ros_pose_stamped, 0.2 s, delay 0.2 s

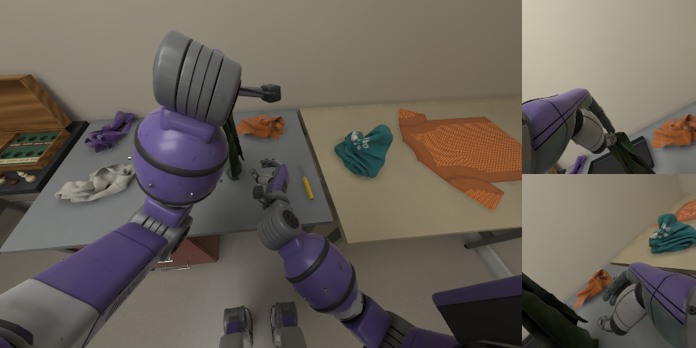R 463 -30 918, 73 53 -42, 59 -81 0, 25, tips 15 27 124, 23 67 125, 7 67 125, -10 40 66. L 507 50 1127, 47 6 -88, -87 -12 -47, 0, tips 15 -41 123, 18 -53 124, 7 -45 63, -10 -43 56. Base. Head -5 55. Camera 142 -6 1341, 57 -5 -82, -9 -100 0
right_pose: {position: {x: 0.4625, y: -0.0295, z: 0.9176}, orientation: {x: -0.801, y: -0.262, z: -0.511, w: 0.166}}
right_gripper: {position: 0.0253}
right_thumb: {thumb_x: 0.0150, thumb_y: 0.0265, thumb_z: 0.1241}
right_index: {index_x: 0.0233, index_y: 0.0667, index_z: 0.1253}
right_middle: {middle_x: 0.0066, middle_y: 0.0670, middle_z: 0.1252}
right_ring: {ring_x: -0.0100, ring_y: 0.0403, ring_z: 0.0663}
left_pose: {position: {x: 0.5072, y: 0.0502, z: 1.1266}, orientation: {x: -0.732, y: 0.637, z: -0.159, w: 0.182}}
left_gripper: {position: 0.0000}
left_thumb: {thumb_x: 0.0147, thumb_y: -0.0409, thumb_z: 0.1229}
left_index: {index_x: 0.0178, index_y: -0.0534, index_z: 0.1236}
left_middle: {middle_x: 0.0068, middle_y: -0.0447, middle_z: 0.0629}
left_ring: {ring_x: -0.0098, ring_y: -0.0427, ring_z: 0.0555}
base: {forward: 0.0000, left: 0.0000, turn_left: 0.000}
head: {pan: -0.086, tilt: 0.958}

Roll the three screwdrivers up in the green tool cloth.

right_pose: {position: {x: 0.4906, y: -0.0034, z: 0.9067}, orientation: {x: -0.805, y: -0.254, z: -0.510, w: 0.163}}
right_gripper: {position: 0.0259}
right_thumb: {thumb_x: 0.0152, thumb_y: 0.0267, thumb_z: 0.1241}
right_index: {index_x: 0.0233, index_y: 0.0669, index_z: 0.1253}
right_middle: {middle_x: 0.0066, middle_y: 0.0672, middle_z: 0.1252}
right_ring: {ring_x: -0.0107, ring_y: 0.0403, ring_z: 0.0662}
left_pose: {position: {x: 0.5072, y: 0.0502, z: 1.1273}, orientation: {x: -0.731, y: 0.637, z: -0.160, w: 0.182}}
left_thumb: {thumb_x: 0.0182, thumb_y: -0.0639, thumb_z: 0.1124}
left_index: {index_x: 0.0205, index_y: -0.0322, index_z: 0.1126}
left_middle: {middle_x: 0.0067, middle_y: -0.0445, middle_z: 0.0631}
left_ring: {ring_x: -0.0098, ring_y: -0.0427, ring_z: 0.0554}
